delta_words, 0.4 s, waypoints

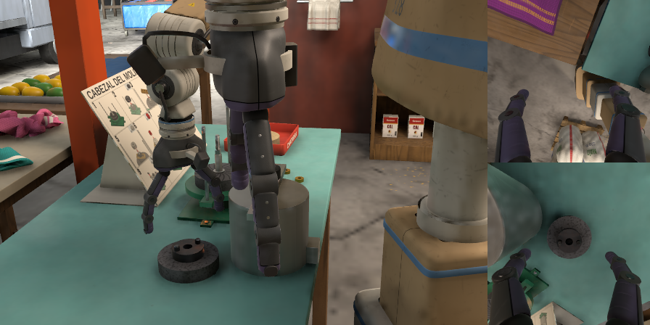R -116 417 847, 1 100 0, -85 1 -53, 121, tips 0 -70 146, 0 69 147. L 1 193 399, 0 100 0, -14 0 99, 126, tips 0 75 146, 0 -74 147. Base. Camera 522, -1 36 93, 100 3 0

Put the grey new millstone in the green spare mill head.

R left 2 down 86 near 4 tipleft 1 close 1i500500500 L right 0 B500500500
